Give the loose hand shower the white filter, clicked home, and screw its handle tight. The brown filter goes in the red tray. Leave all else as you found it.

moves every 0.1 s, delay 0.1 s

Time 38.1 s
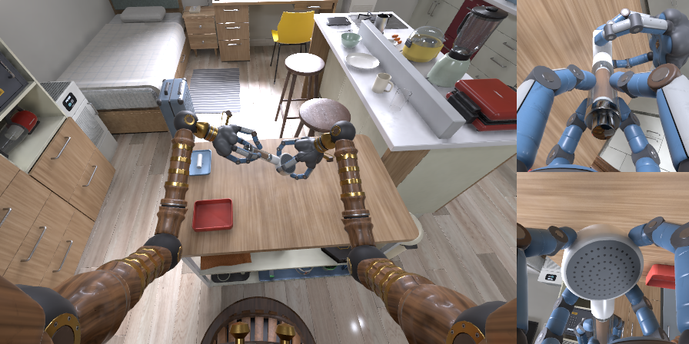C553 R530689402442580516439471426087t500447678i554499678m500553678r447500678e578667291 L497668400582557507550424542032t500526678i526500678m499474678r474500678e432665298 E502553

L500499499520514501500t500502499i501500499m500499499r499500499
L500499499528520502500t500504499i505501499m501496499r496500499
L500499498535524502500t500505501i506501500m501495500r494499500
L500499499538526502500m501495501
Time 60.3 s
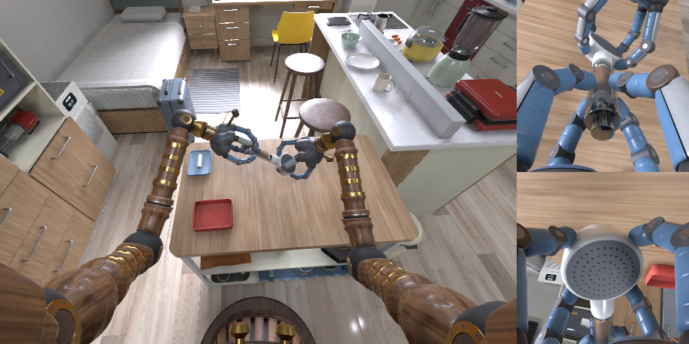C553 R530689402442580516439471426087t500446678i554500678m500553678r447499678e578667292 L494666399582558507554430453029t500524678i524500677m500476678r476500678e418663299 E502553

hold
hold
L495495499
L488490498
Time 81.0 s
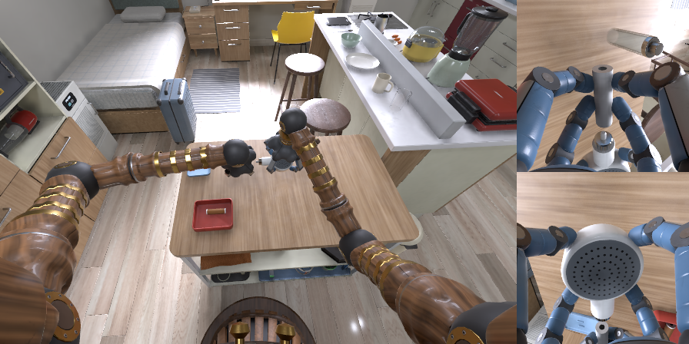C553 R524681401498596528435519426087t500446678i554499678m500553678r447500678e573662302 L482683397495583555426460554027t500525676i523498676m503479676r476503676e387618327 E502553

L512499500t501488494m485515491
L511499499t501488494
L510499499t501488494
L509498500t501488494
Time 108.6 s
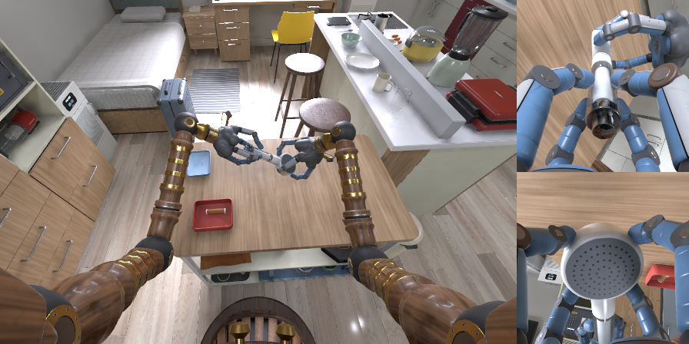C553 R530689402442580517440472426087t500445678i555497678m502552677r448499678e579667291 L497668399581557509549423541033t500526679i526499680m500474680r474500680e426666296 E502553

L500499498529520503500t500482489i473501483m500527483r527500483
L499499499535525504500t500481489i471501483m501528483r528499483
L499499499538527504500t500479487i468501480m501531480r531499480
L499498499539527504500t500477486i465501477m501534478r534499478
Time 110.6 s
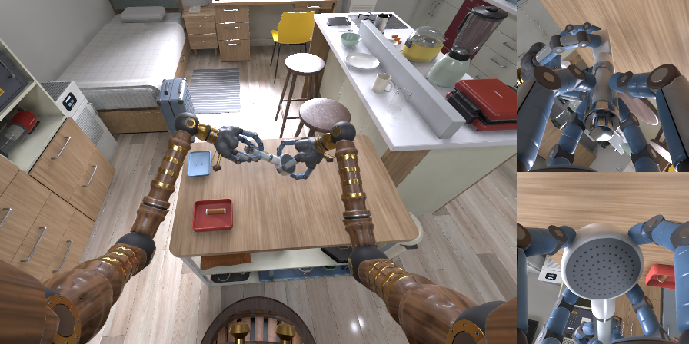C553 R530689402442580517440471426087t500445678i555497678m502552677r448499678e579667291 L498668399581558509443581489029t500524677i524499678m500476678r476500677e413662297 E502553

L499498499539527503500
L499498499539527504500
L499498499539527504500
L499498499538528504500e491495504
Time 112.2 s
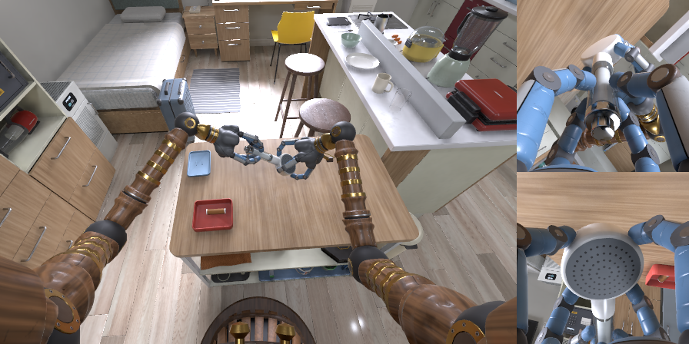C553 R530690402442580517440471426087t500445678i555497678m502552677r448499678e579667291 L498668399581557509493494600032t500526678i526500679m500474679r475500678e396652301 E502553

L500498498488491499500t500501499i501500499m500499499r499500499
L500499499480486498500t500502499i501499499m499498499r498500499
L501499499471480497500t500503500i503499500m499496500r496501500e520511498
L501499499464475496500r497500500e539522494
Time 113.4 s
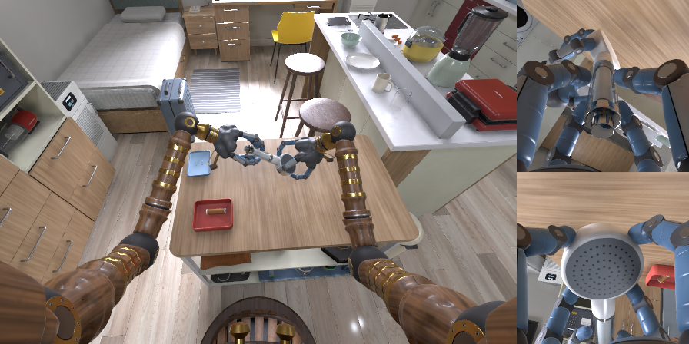C553 R530689402442580517440472426087t500445678i555497678m502552677r448499678e579667291 L498668399581558509444581484044t500532678i532500678m500468679r468500679e417663297 E502553

L500499499462472496500
L500499499461473496500e502499503
L500500499461473496500
L500499499462473496500
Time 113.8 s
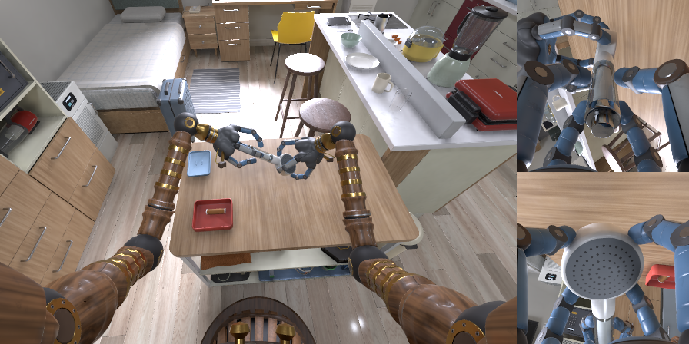C553 R530689402442580517440472426087t500445678i555497678m502552677r448499678e579667291 L497668399581558509469556423044t500532678i532500678m500468679r468500679e419664297 E502553

L501499498462473496500
L500499499461473496500
L500499499461473496500
L500499499462473496500
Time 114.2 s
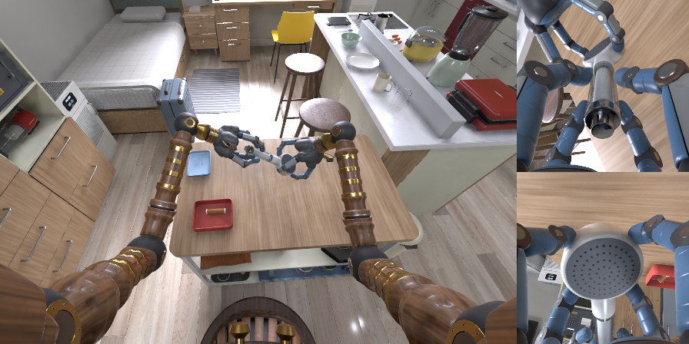C553 R530689402442580517440472426087t500445678i555497678m502552677r448499678e579667291 L498668399581557509510502400044t500532678i532500678m500468679r468500679e422665297 E502553

L500499499462473496500
L500499498462473496500e502499501
L500499498462472496500
L500499499461472496500
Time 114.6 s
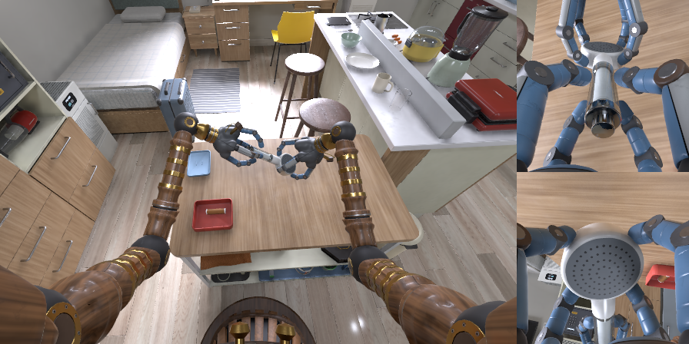C553 R530689402442580517440472426087t500445678i555497678m502552677r448499678e579667291 L498668399581557509545448428044t500532678i532500678m500468679r468500679e423665296 E502553

L500500499461473496500
L500500499462473496500
L500499499462473496500
L500498498461473496500
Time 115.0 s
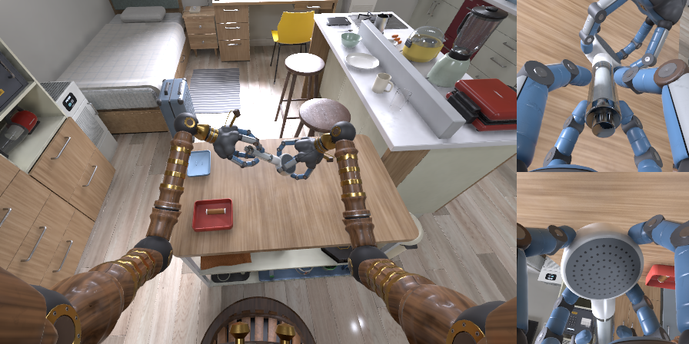C553 R530690402442580517440472426087t500445678i555497678m502552677r448499678e579667291 L498668399581557509558419491044t500532678i532500678m500468679r468500679e426666296 E502553

L500499499461473497500
L500499499471479497500
L500499499486490499500
hold
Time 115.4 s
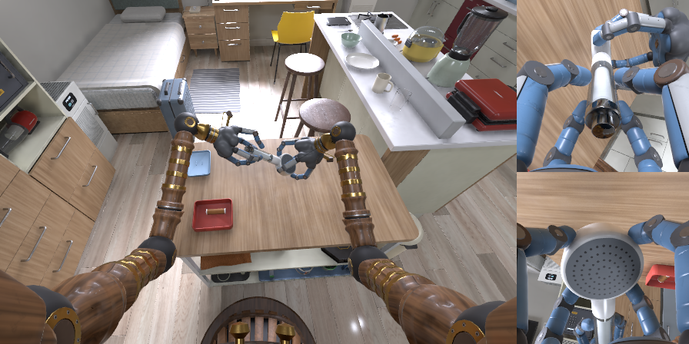C553 R530690402442580517440472426087t500445678i555497678m502552677r448499678e579667291 L497668399581557509546426549044t500532678i532500678m500468679r468500679e428666296 E502553

hold
L500499499501500500500
Lt500496500i496500500m500505500r505500500
L500499499502501500500t500490500i490500500m500510500r510500500
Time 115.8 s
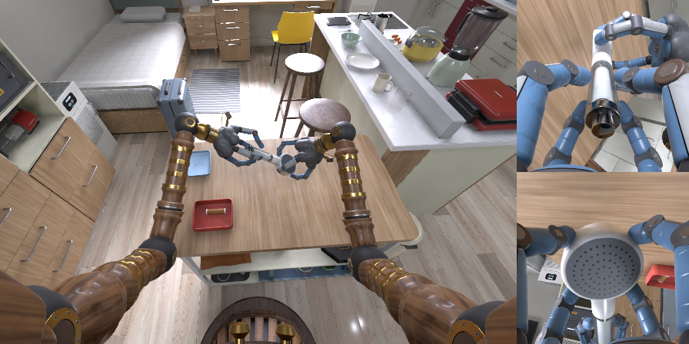C553 R530690402442580517440472426087t500445678i555497678m502552677r448499678e579667291 L498668399581558509547427549044t500532678i532500678m500468679r468500679e428666296 E502553

L500499499503502500500t500497499i496500498m500505498r505500498
L500499499504503500500t500489495i483500492m500518491r518500491
L500499499509506501500t500480488i471500482m500530481r529500482e495498503
L499499499516511502500t500475485i465500477m500536476r535500477
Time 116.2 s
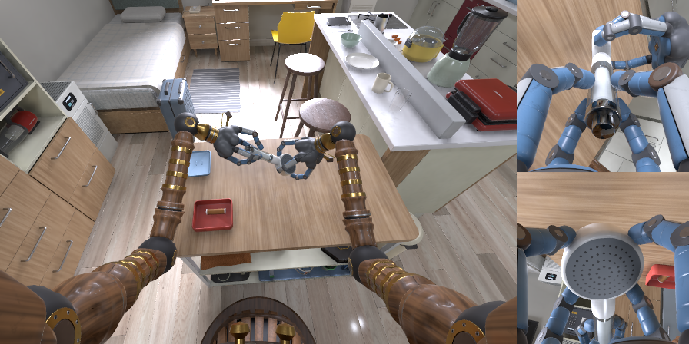C553 R530689402442580517440471426087t500445678i555497678m502552677r448499678e579667291 L498668399581557509549424543031t500525677i525500677m499475677r475500677e427666296 E502553

L499499499524517502500i466500478m501535477
L499498499532523503500
L499498499537526504500i467501479
L499498499539527504500m502534478r534498478
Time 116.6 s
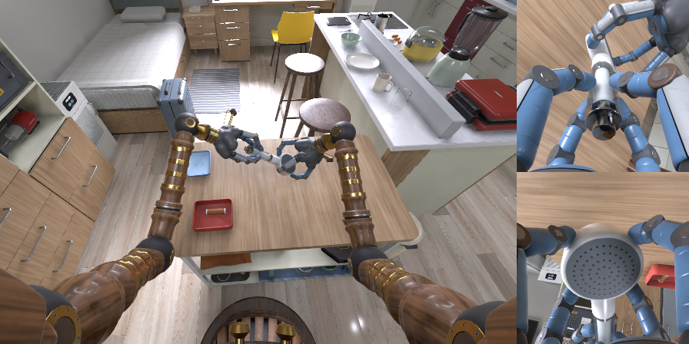C553 R530689402442580517440472426087t500445678i555497678m502552677r448499678e579667291 L498668399581558509558419495029t500524677i524499676m498476677r476501677e426666296 E502553

L499499499539527503500
L499499499539527503500
L499498499539527504500e492497503
L499498499539527504500
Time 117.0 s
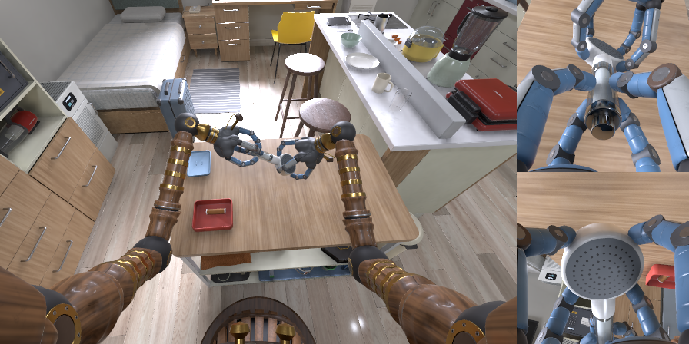C553 R530689402442580517440472426087t500445678i555497678m502552677r448499678e579667291 L498668399581557509547445431029t500524677i524500677m499476677r476501677e423665296 E502553

L499498499538527504500
L499499499538527504500i467502478m503534477
L499499499539527504500
L499498498539527503500
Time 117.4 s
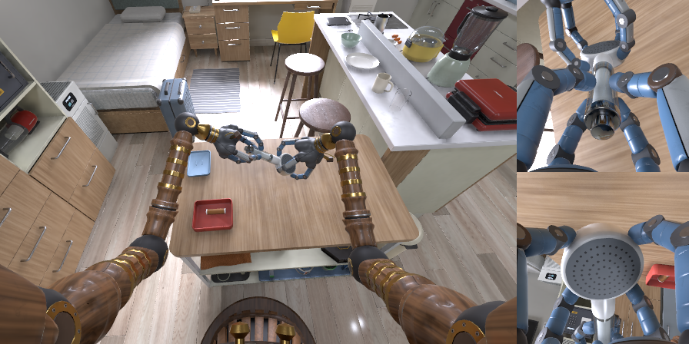C553 R530689402442580517440472426087t500445678i555497678m502552677r448499678e579667291 L498668399581558509513498401029t500524677i524500677m499476677r476500677e421665296 E502553

L499498499539527503500
L499498499539527504500e491495504
Rt499526491i463503486m500461482r540500483 L499498499538527504500
L499498499538527504500
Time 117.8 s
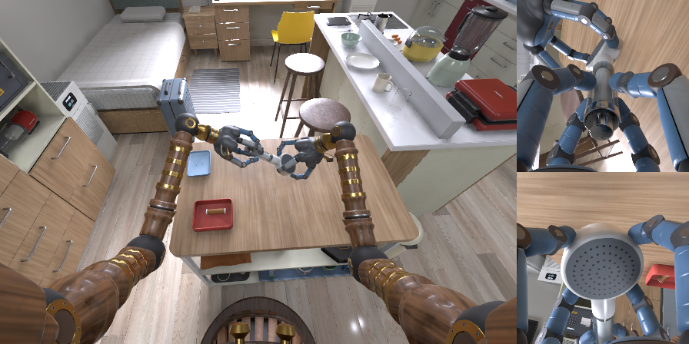C553 R530689402442580517440472425087t500445678i555498678m502552677r448499678e579667291 L498668399581558510472553420029t500524677i524500677m499476677r476500677e418664297 E502553

L499499498539527504500
L499498498538527503500e490496503
L499498499532523503500
L499498499526518502500
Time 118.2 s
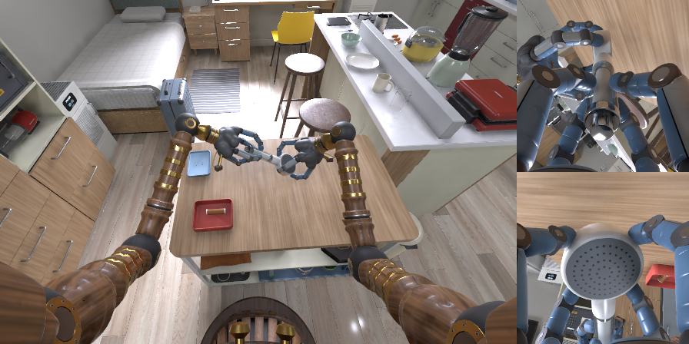C553 R530689402442580517440472425087t500446678i555498678m502552677r448500678e579667291 L498668399581558509445580476029t500524677i524500677m499476677r476500677e415663297 E502553

L499498499523516502500e493497503
L499498499522516502500
L499498499522516502500
L499499498523516501500
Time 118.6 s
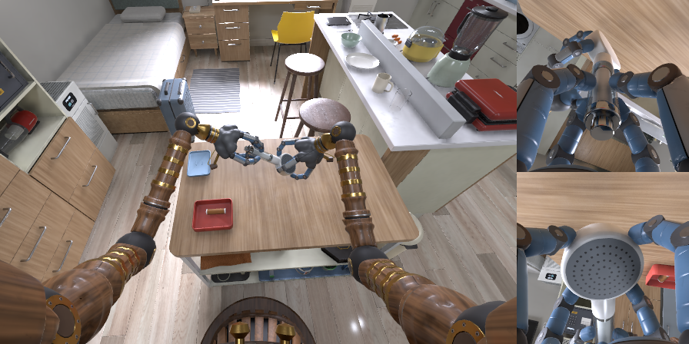C553 R530689402442580517440472426087t500446678i555498678m502552677r448500678e579667291 L498668399581558509441579519029t500524677i524500677m499476677r476500677e413662298 E502553

L499498498523516501500i466503478r533497478
L499498498522515502500
L500498499522515502500
L500498499523516502500i467504478m505534477
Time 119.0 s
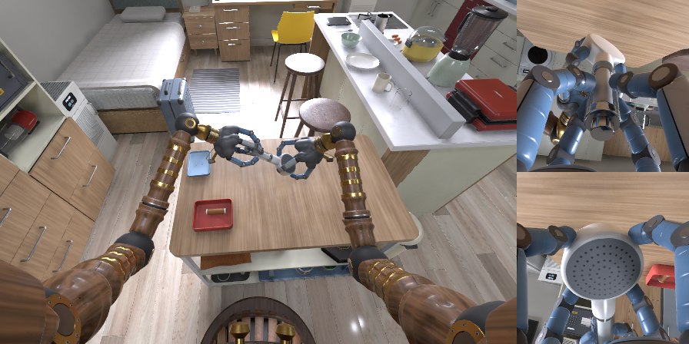C553 R530689402442580517439472426087t500446678i555498678m502552677r448500678e579667291 L498668399581558510448564557029t500524677i524499677m498476677r476501677e412662297 E502553

L499499499523517502500
L499499499522516502500
Rt499526491m500461483r538500484 L499498499514510501500i469508479m510534477r535492477
Rt499526491 L500498498506504500500i470511479m513534477r535490477
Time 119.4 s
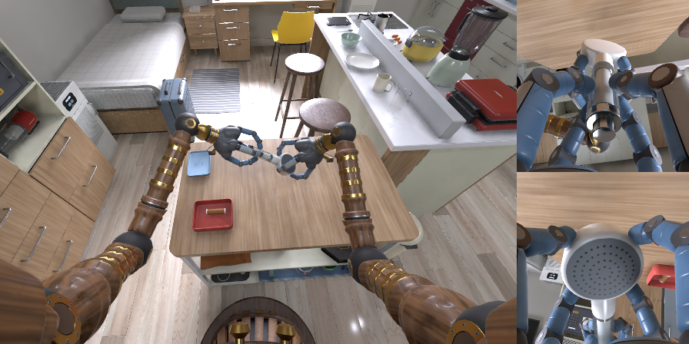C553 R530689402442579518439472426087t500446678i555498678m502552677r448500677e579668290 L498668399581558509462540583028t500523676i522495676m492476677r475505677e411661298 E502553

R500499499500500500500t499525491 L500499499500500500500t499477486i470513480m515534477r536488477
Rt499525492
Rt499525492 Lt499477486i470514479m515534477r536487476
R500498499t499525491
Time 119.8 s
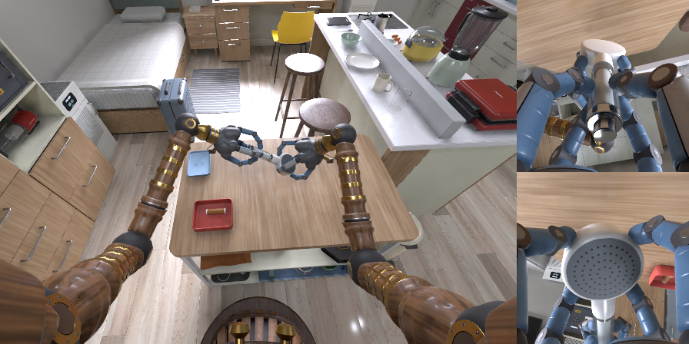C553 R530689402442579520438473426087t500446678i555498678m502552677r448500677e578668289 L498668399581558510461541583028t500524677i522496676m493476677r475504677e411661298 E502553

Rt499525492 Lt499477486i470515479m516534477r536486476
Rt499525492i463502486 Lt499480488i473513483m514530481r532488480
R500499499498498500500t499525492 L500499498501501500500t500491496i488504494m504513494r514496494
Rt499525492m500460482r539500484 Lt500501500i500499500m499500500r500501500
R500499499498498500500t499525492 L500499499500500500500t500501500i501500500m500499500r499500500
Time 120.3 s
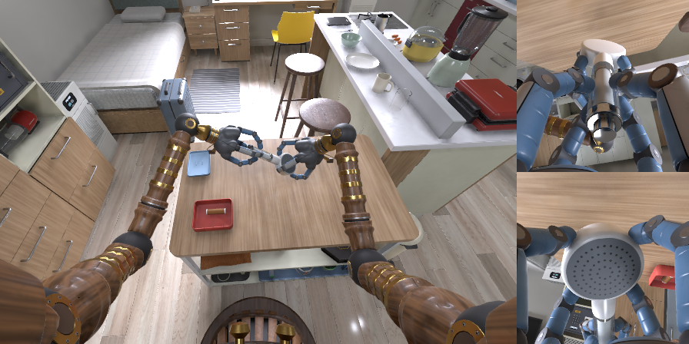C553 R530689402442579519438473426087t500446678i555498678m502552677r448500677e578668290 L498668399581557510461541582030t500525677i522495676m492475678r473505678e411661297 E502553

R500498499498498500500t499526491 Lt500502500i502501500m501499500r499499500
Rt499526491r539500483 L501499499499500500500t500502499i502501499m502498499r499499499
Rt499526491 Lt500504500i505502500m502495500r496499500
Rt499526491 L500499499499499500500t500507501i509504501m505492500r493497500
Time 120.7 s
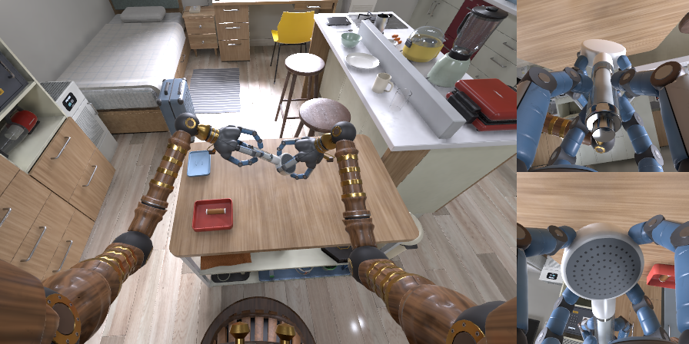C553 R530689402442579517439471426087t500446678i555498678m502552677r448500677e579667291 L498668399581557509461543581036t500528677i526495676m493472677r471504678e411661298 E502553

R500499498501500500500t499526491 L499499499499499500500i509504502m505493501r494497501
Rt499526491 L496496498499499500500t500504501i506503502m504496501r496497501
Rt499526491 L490492497t500502501m503498501
Rt499526491 L480485496
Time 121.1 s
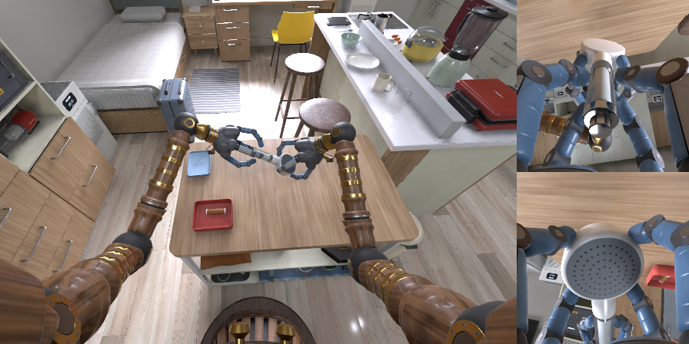C553 R530689402442579518439472426087t500446678i555497678m502552677r448500677e579667291 L496667399581558510459544580049t500534678i534499678m499465678r466501679e411661297 E502553

Rt499526491 L471479496r499499500
Rt499526491i463503486 L470478496501500502500t500501500
R500499499500501501500t499526491 L474481495503500504500
R501499500498504501500t499526491 L480485493508501511500
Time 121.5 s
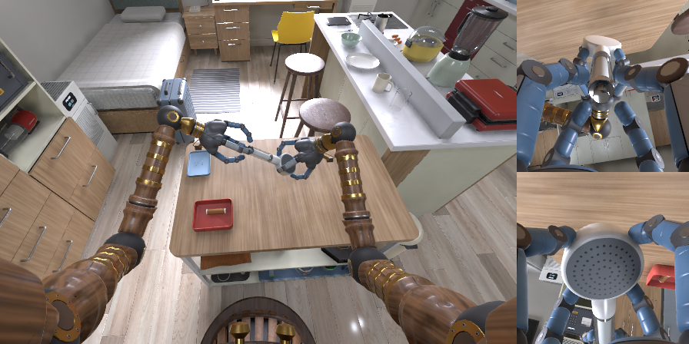C553 R530689402442579518439472426087t500446678i555497678m502552677r448500677e579667290 L484658397579560512458541581051t500535679i535499679m500465678r465500679e406660296 E502553

R501498502494509500500t499526491 L486488491513501519500
R500498505488517500500t499526491r539499483 L490490490517501526500e486491506
R499499507483526500500t499526491 L493493489518502531500
R499500510479534500500t499526491 L494494489517503533500
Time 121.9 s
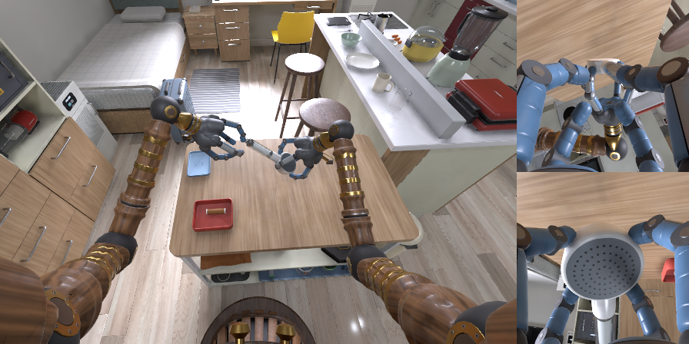C553 R530689404447583518423461449087t500446678i555497678m502552677r448500677e577666293 L478655394554580527451504587051t500535679i535500679m500465678r465500679e400657298 E502553

R499499511478538500500t499526491 L496495490515503532500
R500499511478540500500t499526491 L497496491511503528500
R500499511479541500500t499526491 L498497492508503524500
R499499512481542500500t499526491 L499497494505503518500
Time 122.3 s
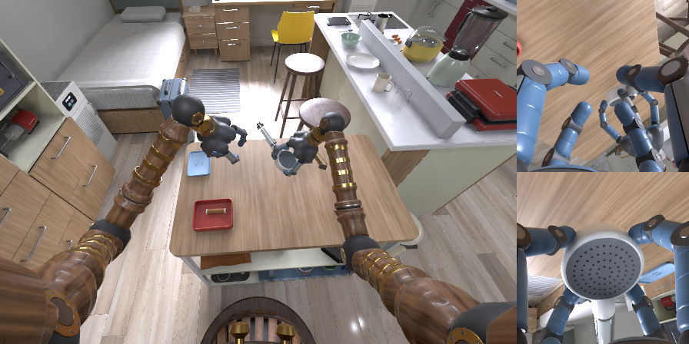C553 R530690410458589518412455516087t500446678i555498678m502552677r448499677e573663300 L474654391520589540460470587051t500535679i535500679m500465678r465500679e397650305 E502553

R499500512482543500500t499526491 L499498496503502512500e493482517
R499499512484545500500t499526492r539500484 L500499497502501507500e493485512
R499499512485546499500t499526492
R499499511486546499500t499526491
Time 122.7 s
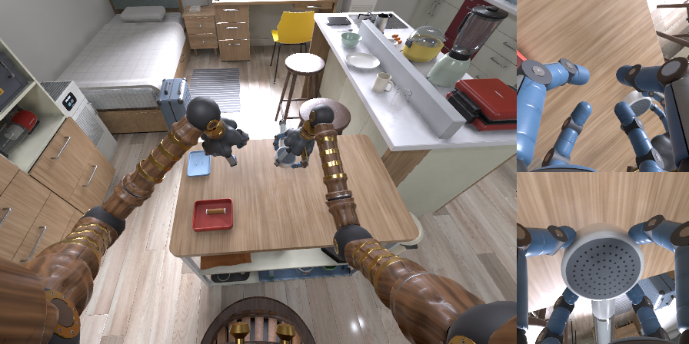C553 R530691415471594517445469577087t500445679i555498678m502552677r448499678e567660306 L474654390509590543466462586051t500535679i535500679m500465678r465500679e395645309 E502553

R499499511488546499500t499526491r539500483 L500499499
R499500512490547499500
R499499512492547499500
R499501512493547499500
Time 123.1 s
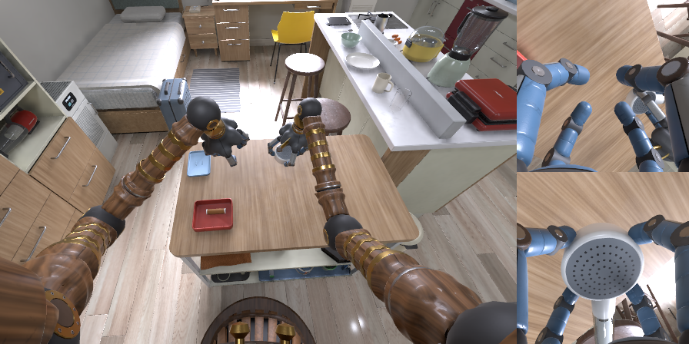C553 R530691421484597517510485598087t500445678i555498678m502552677r448499677e560655311 L474654390510590543466462586051t500535679i535500679m500465678r465500679e395645309 E502553

R499503512494547499500
R499506510496543498500
R499509509498538498500
R500516506500528498500
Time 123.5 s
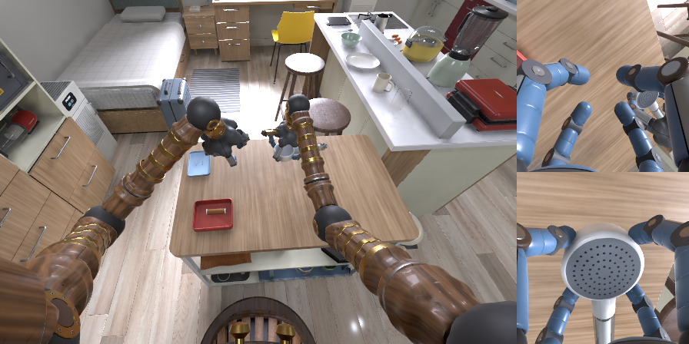C553 R530695426497599515568491573087t500445678i555498678m502552677r448499677e552651316 L474654390510590543466463586051t500535679i535500679m500465678r465500679e395645309 E502553

R501524503501517499500
R500527501501508499500
R501524500
R501518499
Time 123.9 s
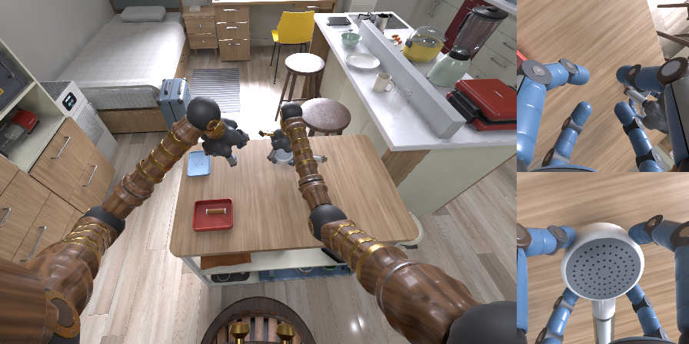C553 R530706427500599515579490561087t500445678i555498678m502552677r448499677e550651315 L474653390510590543466463586051t500535679i535500679m500465678r465500679e395645309 E502553

R501513498
R501509498
R501508499500500500500
R501505499
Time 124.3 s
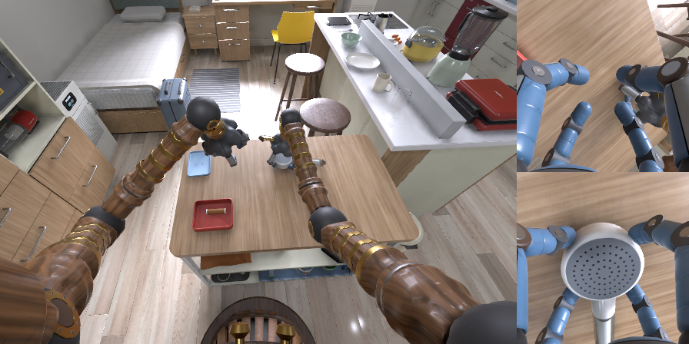C553 R530711427500599516579490561087t500445678i555498678m502552677r448499677e551652314 L474653390510590543466463586051t500535679i535500679m500465678r465500679e395645309 E502553

L501499499
hold
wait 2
Rt499525492i465503487m500462483r538500484
R500499499500501500500t499512497i482501496m500481494r519500495
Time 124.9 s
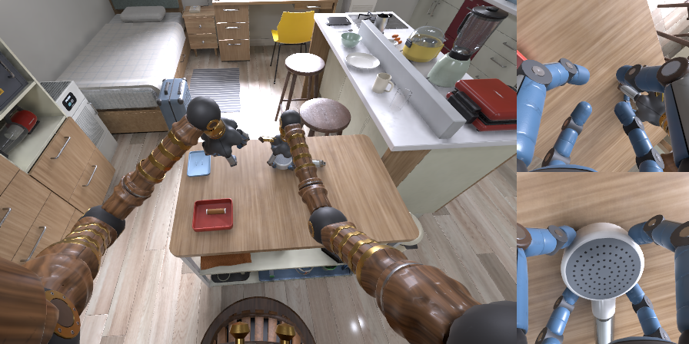C553 R530712427500599516579490561087t500445678i555498678m502552677r448499677e551652314 L474653390510590543466463586051t500535679i535500679m500465678r465500679e395645309 E502553

R500499499500502500500t500499500i500500501m500500501r500500501
Ri501500500m500501500r499500500
R501500499500502500500t500499500i501500500m500501500r499500500
Rt500498499i501500499m500501499r499500499
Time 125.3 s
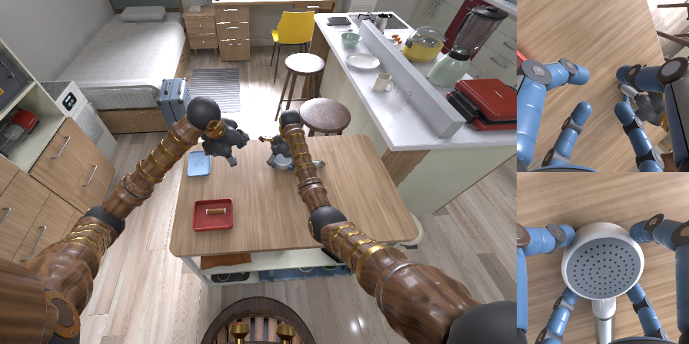C553 R530712427500599515580491559092t500443679i558497679m502555678r446500678e550652314 L474653390510590543466463586051t500535679i535500679m500465678r465500679e395645309 E502553

R501499499501502500500t500497500i502500500m500502500r498500500
R501499498501502500500t500491500i509501500m499510500r489500500
R501498498500502500500t500489501i512502500m498514501r485500501
R500494499i509502500
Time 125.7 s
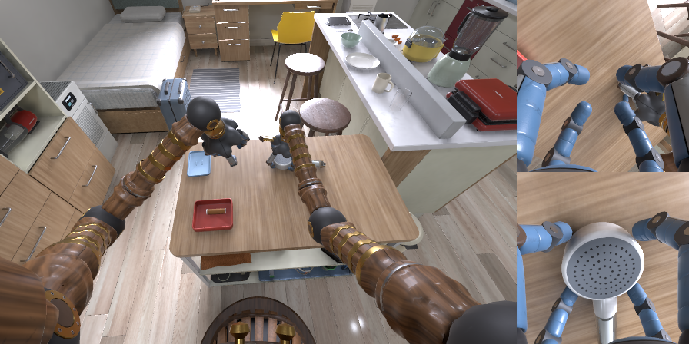C553 R530711427501599516582490556109t500435679i565498679m501563678r437500678e550652314 L474653390510590543466463586051t500535679i535500679m500465678r465500679e395645309 E502553

R500486499
R501474498501500501500
R502464496502500501500i501501500
R503461488506500501500
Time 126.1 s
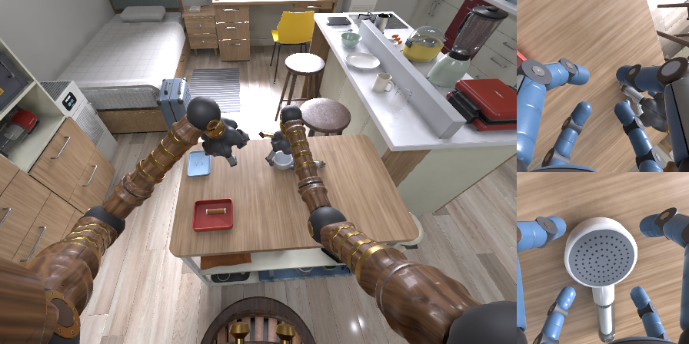C553 R530701427500598517582490556119t500431679i569500679m500569679r431500679e550653313 L474654390510590543466463586051t500535679i535500679m500465678r465500679e395645309 E502553

R504463480510500502500
R505469475513499504500
R505474474514499504500
R504480476512500503500
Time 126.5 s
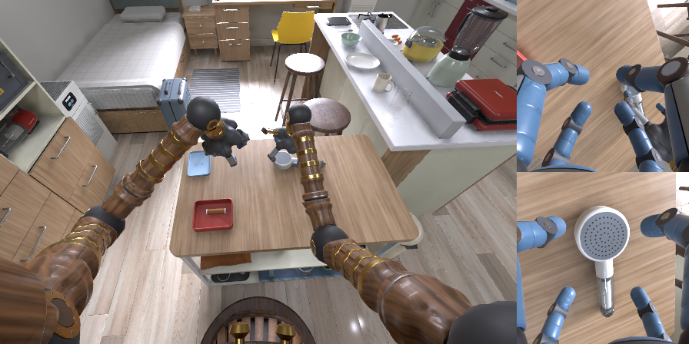C553 R531687418495593535582484554119t500431679i569500679m500569679r430500679e553664299 L474653390510590543466463586051t500535679i535500679m500465678r465500679e395645309 E502553

R503484481509500502500
R503489488506500502500
R502494493504500501500
R501497496
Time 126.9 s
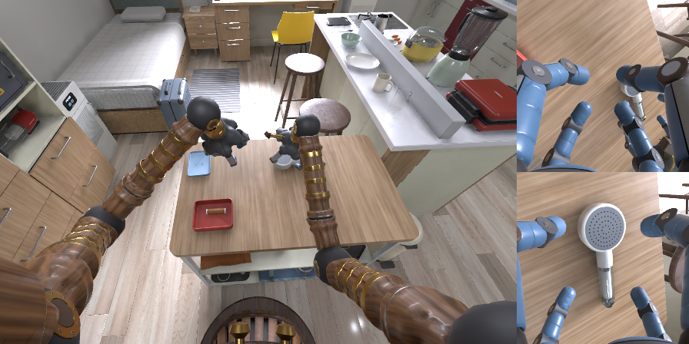C553 R532682413492589545583481552119t500431679i569500679m500569679r430500679e555669291 L474653390510590543466463586051t500535679i535500679m500465678r465500679e395645310 E502553

hold
hold
hold
hold
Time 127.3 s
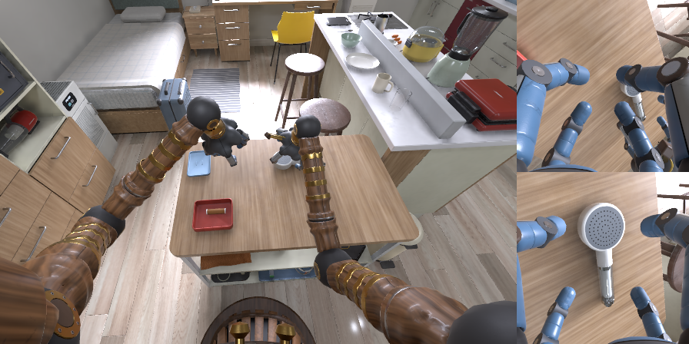C553 R532682412493589545583480552119t500431679i569500679m500569679r430500679e555669290 L474653390510590543466463586051t500535679i535500679m500465678r465500679e395645310 E502553

hold
hold
hold
hold
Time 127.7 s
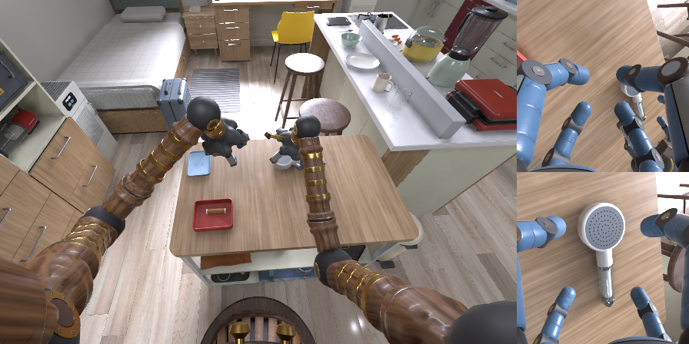C553 R532682412493589545583480552119t500431679i569500679m500569679r430500679e555669290 L474653390510590543466463586051t500535679i535500679m500465678r465500679e395645310 E502553

done
